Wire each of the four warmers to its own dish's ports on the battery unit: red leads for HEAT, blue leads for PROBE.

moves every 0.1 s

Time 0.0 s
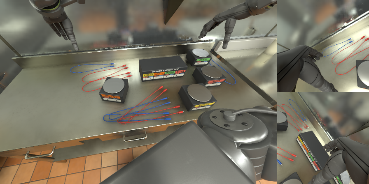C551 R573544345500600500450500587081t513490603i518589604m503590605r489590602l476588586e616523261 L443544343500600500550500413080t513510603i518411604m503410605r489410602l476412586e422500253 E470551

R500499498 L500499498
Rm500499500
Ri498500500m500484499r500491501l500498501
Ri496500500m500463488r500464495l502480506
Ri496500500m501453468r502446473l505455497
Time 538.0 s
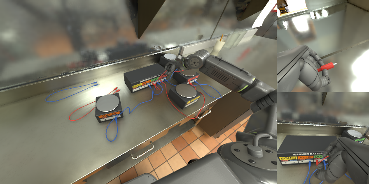C545 R544589377446584502500498600008t515525591i515555591m505536562r492533556l482532550e613565292 L340416288478453585597498523003t516473590i515451592m505463555r491464548l482465544e396504231 E480545

Lt499496499i501504498 B504502542
B503502531
B502501519
B501500508
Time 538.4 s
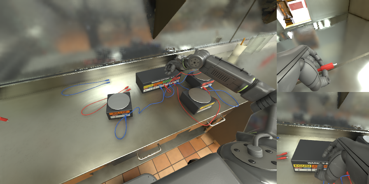C545 R544589377446584502500498600008t515525591i515555591m505536562r492533556l482532550e613565293 L340416288478453585597498523003t515473590i516451592m505463555r491464548l482465544e396504231 E480545

hold
hold
hold
hold
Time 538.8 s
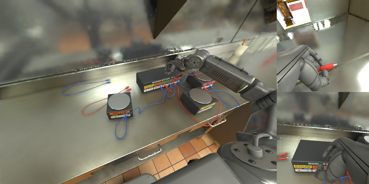C545 R544589377446584502500498600008t515525591i515555591m505536562r492533556l482532550e612565292 L341416288478453585597498523003t515473590i516451592m505463555r491464548l482465544e395503231 E480545

hold
hold
hold
hold
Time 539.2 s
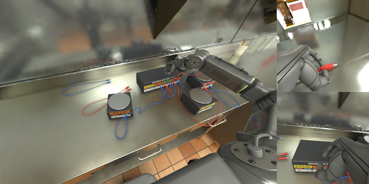C545 R544589377446584502500498600008t515525591i515555591m505536562r492533556l482532550e613565293 L340416288478453585597498523003t515473590i516451592m505463555r491464548l482465544e395504231 E480545

hold
hold
hold
hold
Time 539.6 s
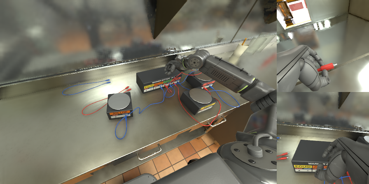C545 R544589377446584502500498600008t515525591i515555591m505536562r492533556l482532550e613565293 L341416288478453585597498523003t515473590i516451592m505463555r491464548l482465544e395504231 E480545

hold
L506510495499501499500
L511522493498501498500
L513532493497502496500
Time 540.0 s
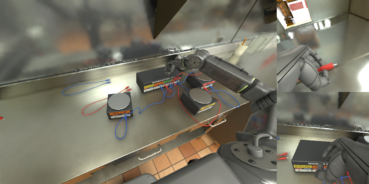C545 R544589377446584502500498600008t515525591i515555591m505536562r492533556l482532550e613565292 L341417288478453586597497523003t515473590i516451592m505463555r491464548l482465544e392506229 E480545

L513538495497503494500i501506497
L512540500497505494500t500495498m500499499l500500499
L511541504496506493500t500494497i501507496r500500499
L511541508495506493500t500493497i501507496m500499498e485524485
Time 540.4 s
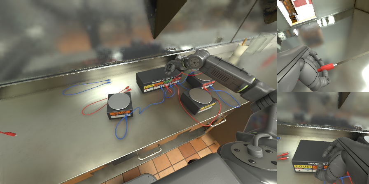C545 R544589377446584502500498600008t515525591i515555591m505536562r492533556l482532550e613565293 L345429287478457588598492520003t515473590i516452592m505462554r491464548l482465544e385516223 E480545

L512542509495507493500t501492496i501508495e487523484
L517550508493508493500e486527480
L522561506492509493500r500499499l500499499e485533476
L525571507490510492500e485537473
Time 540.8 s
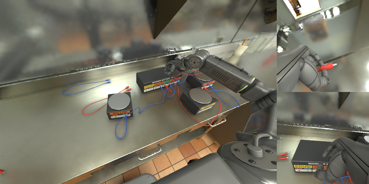C545 R544589377446584502500498600008t515525591i515555591m505536562r492533556l482532550e613565293 L350446290483464592598485513003t515472590i515452591m505462553r492464547l481465543e380524217 E480545

L526576510488511491500t501492497e488535473
L525578515486512491500e491532475
L524579518485513491500
L524579521484514491500
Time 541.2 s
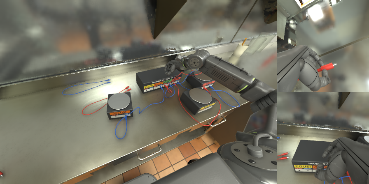C545 R544589377446584502500498600008t515525591i515555591m505536562r492533556l482532550e613565293 L358471295491478597597477504003t515472590i515452591m505462553r492464547l481464543e376535209 E480545

L525578523483515491500
L526576524481515492500
L528575524480516493500
L529575524480516494500
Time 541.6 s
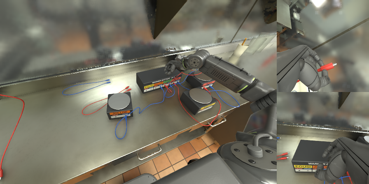C545 R544589377446584502500498600008t515525591i515555591m505536562r492533556l482532550e613565293 L366493302503494600595470495003t515472590i515452591m505462553r492464547l481464543e375542205 E480545

L530574524479516495500
L530573523479516495500
L530569522479516496500
L526559519481514497500e499501506
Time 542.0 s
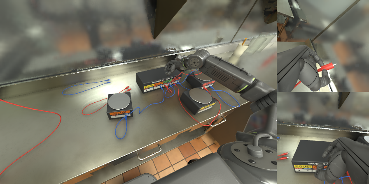C545 R544589377446584502500498600008t515525591i515555591m505536562r492533556l482532550e613565293 L376517310520515597592463487003t515472590i515452591m505462553r492464547l481464543e375545204 E480545

L522549516484511498500
L518540513486509498500
L517537512487508499500
L517536511487508499500
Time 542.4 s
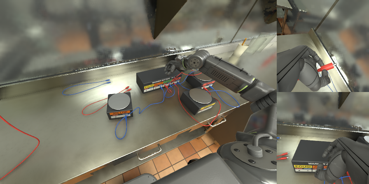C545 R544589377446584502500498600008t515525591i515555591m505536562r492533556l482532550e613565293 L384535315533532589589457482003t515472590i515452591m505462553r492464547l481464543e375546207 E480545

L517535511488508499500t500494498i501505498
L517534510489508498500t500496499i500503499
L516531509490507498500t500496498m500501501r500501501l501501501
L512522505493505498500i501504498
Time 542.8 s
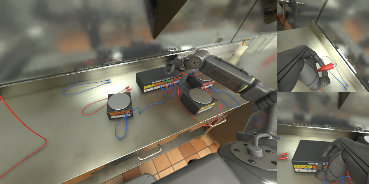C545 R544589377446584502500498600008t515525591i515555591m505536562r492533556l482532550e613565293 L389546319541542581587454481003t514473591i515452592m505462553r492464547l481465543e374546211 E480545

L507512502m500501502
hold
hold
hold
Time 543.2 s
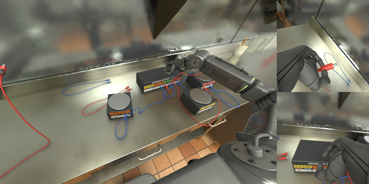C545 R544589377446584502500498600008t515525591i515555591m505536562r492533556l482532550e613565293 L391550320543545579586452480003t514473590i516452592m505463555r492465548l482465543e374546212 E480545

hold
hold
hold
hold
L501514498498499501500
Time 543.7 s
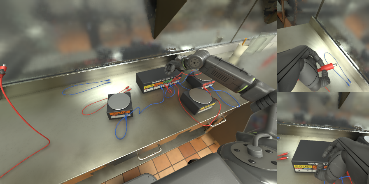C545 R544589377446584502500498600008t515525591i515555591m505536562r492533556l482532550e613565293 L391550320543545578586452480003t514473590i516452592m505463555r492465548l482465543e374546212 E480545

L501529497496498502500
L502540497494498503500
L502540497494498503500
L502529498
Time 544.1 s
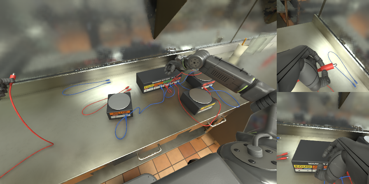C545 R544589377446584502500498600008t515525591i515555591m505536562r492533556l482532550e613565293 L391558319541549577587453484003t514473590i516452592m505463555r492465548l482465543e374548212 E480545

L501516498497499501500
hold
hold
hold
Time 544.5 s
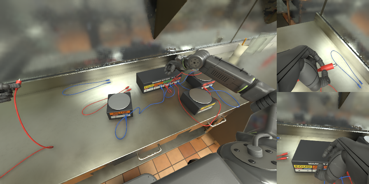C545 R544589377446584502500498600008t515525591i515555591m505536562r492533556l482532550e613565293 L391564319539552576588454486003t514473590i516452592m505463555r492465548l482465543e374549212 E480545

hold
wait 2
B499498500
B497490500
B493479501
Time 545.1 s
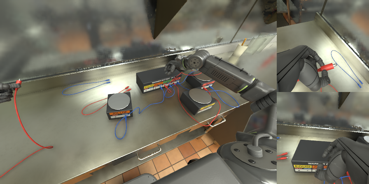C545 R544589377446584502500498600008t515525591i515555591m505536562r492533556l482532550e614565293 L392565319539552576588454486003t514473590i516452592m505463555r492465548l482465543e375549212 E480545

B489468501
B485459501
B483451502
B481444502
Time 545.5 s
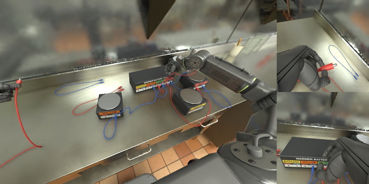C545 R545589377446584502500498600008t515525591i515555591m505536562r492533556l482532550e614565292 L392564319539552576588454486003t514473590i516452592m505463555r492465548l482465543e374549212 E480545

B479440502
B478437502
B478436502
Lt502496498r500500501l500500501 B478437502
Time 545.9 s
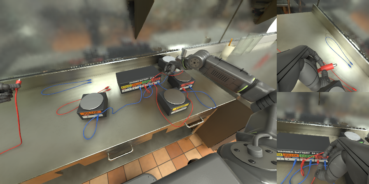C545 R544589377446584502500498600008t515525591i515555591m505536562r492533556l482532550e613565293 L391564319539552576588454486003t514473590i516452592m505463555r492465548l482465543e374549212 E480545

B480441502
B482447502
B484454502
B486462501
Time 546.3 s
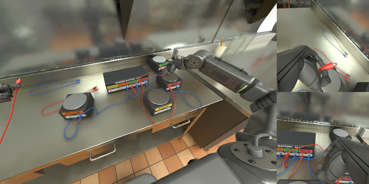C545 R543589377446584502500498600008t515525591i515555591m505536562r492533556l482532550e611565293 L391564319539552576588454486003t516473590i516452592m505463555r492465549l482465544e373549212 E480545

B490472501
B494483500
B498493500
hold
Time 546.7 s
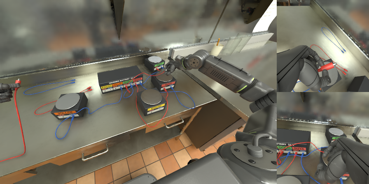C545 R543589377446584502500498600008t515525591i515555591m505536562r492533556l482532550e611565293 L390564319539552576588454486003t516473590i516452592m505463555r492465549l482465544e372549212 E480545

hold
hold
hold
hold
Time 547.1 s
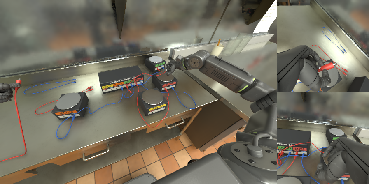C545 R544589377446584502500498600008t515525591i515555591m505536562r492533556l482532550e613565292 L392565319539552576588454486003t516473590i516452592m505463555r492465549l482465544e375549212 E480545

hold
hold
hold
L500516498497499501500
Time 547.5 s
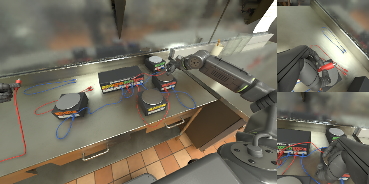C545 R544589377446584502500498600008t515525591i515555591m505536562r492533556l482532550e613565293 L391564319539552576588454486003t516473590i516452592m505463555r492465549l482465544e374549212 E480545

L501534497494498503500
L502556495489496505500
L502568494485494506500
L502561493480491508500
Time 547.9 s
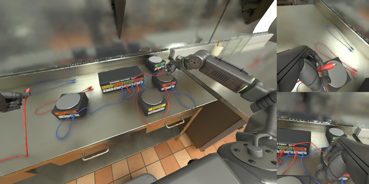C545 R544589377446584502500498600008t515525591i515555591m505536562r492533556l482532550e613565293 L391579318534561572590457494003t516473590i516452592m505463555r492465549l482465544e374551214 E480545

L503548493476490508500t499495498e503494538
L504540493473489509500t500494497i501506497m500499499r500500499l500500499e506476546
L504548493471489509500t500493497i501507497e511466554
L502560493472489508500t500492496i501507496r500499498e514468556
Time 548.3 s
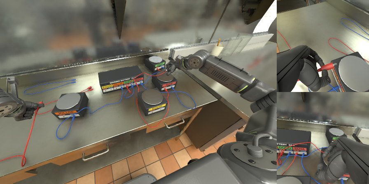C545 R544589377446584502500498600008t515525591i515555591m505536562r492533556l482532550e613565293 L392596316521580555593466514003t515472590i516452592m505462554r492465548l481465544e375547226 E480545

L499573493478491506500t500491496i501508496m500500499e514483551
L497578494485494504500
L497576495
L499569496l500499499
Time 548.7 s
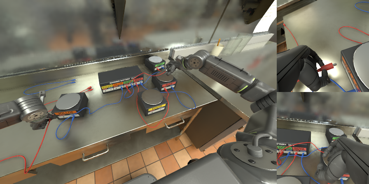C545 R544589377446584502500498600008t515525591i515555591m505536562r492533556l482532550e613565292 L392620314513591539593475527002t515472590i515452592m505462553r492464547l481465543e379545240 E480545

L500556497
L501541498
L501524498500500500500
hold
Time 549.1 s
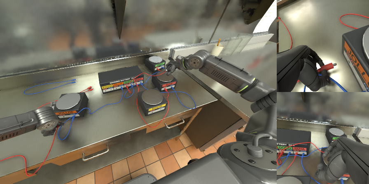C545 R544589377446584502500498600008t515525591i515555591m505536562r492533556l482532550e613565292 L392635314512592538593476528002t515472590i515452592m505462553r492464547l481465542e380552245 E480545

Lt501492497
Lt501495498i501505497
Lt501496499i501504498l501501501
Lm500500501r500501501
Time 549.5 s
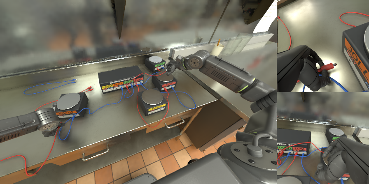C545 R544589377446584502500498600008t515525591i515555591m505536562r492533556l482532550e613565292 L392636313512592538593476528003t515472590i515452592m505462553r492464547l481465542e380553245 E480545

hold
Lt500495498r500501501
L499499500
hold
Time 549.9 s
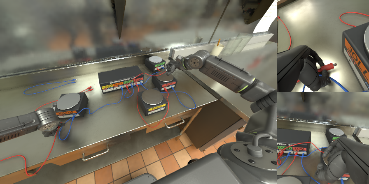C545 R544589377446584502500498600008t515525591i515555591m505536562r492533556l482532550e613565292 L392636313512592538593476528003t515473591i516452592m505462554r492465548l482466543e380553245 E480545

hold
hold
L499500503502501501500
L499500506504501501500
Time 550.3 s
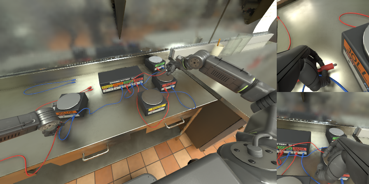C545 R544589377446584502500498600008t515525591i515555591m505536562r492533556l482532550e613565292 L391636314512591539593476527003t515473591i516452592m505462554r492465548l482466543e380553245 E480545

L499500509506502501500
L500500511507502501500e499507500
Re499502501 L500500511507503501500e499510499
L499500510506503501500e499512497
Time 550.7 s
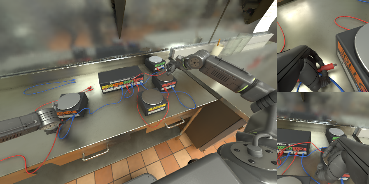C545 R544589377446584502500498600008t515525591i515555591m505536562r492533556l482532550e613565292 L391636318512589545594475524003t515473591i516452592m505462554r492465548l482466543e380554245 E480545

L499499507505502500500e500506500
Le500503500
hold
hold
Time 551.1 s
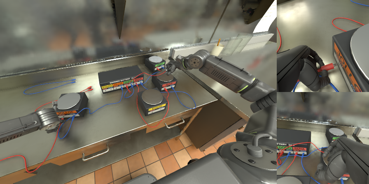C545 R544589377446584502500498600008t515525591i515555591m505536562r492533556l482532550e613565292 L391636320513587548594474522003t515473591i516452592m505462554r492465548l482466543e380555245 E480545

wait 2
L500500502t501494497i501506497
L500500504r500499500
L500499505m500500499
L499499505r499499499
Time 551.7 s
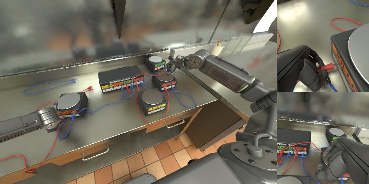C545 R544589377446584502500498600008t515525591i515555591m505536562r492533556l482532550e613565292 L391636321513587548594474522003t515473590i516452592m505462554r492464548l482466543e380556246 E480545

Ll500499499
Lt501493497
Lt501492497i501508496
Lt501491496
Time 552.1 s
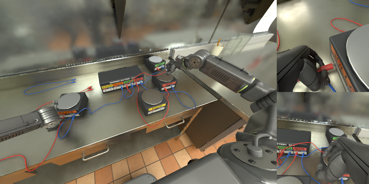C545 R544589377446584502500498600008t515525591i515555591m505536562r492533556l482532550e613565293 L391635322513587548594474522002t514472590i515452592m505462553r491464547l482465543e380556247 E480545

Lt502490496i502510495
Lt502489495i502511494
Lt503485493i503514492
L500500501t503479487i502519486
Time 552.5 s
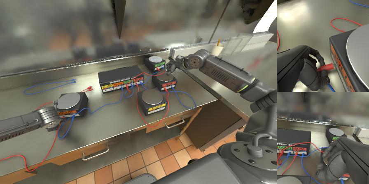C545 R544589377446584502500498600008t515525591i515555591m505536562r492533556l482532550e613565293 L391636322513587548594474522002t514472590i518452592m505462553r491464547l482465543e381556246 E480545

L500500502t504478486i502520485
L500499503
L500499504
L500499505
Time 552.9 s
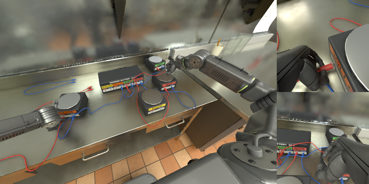C545 R544589377446584502500498600008t515525591i515555591m505536562r492533556l482532550e613565293 L391636322513587548594474521001t513472590i516453591m505462553r491464547l482465543e381556247 E480545

L500500506
hold
hold
hold
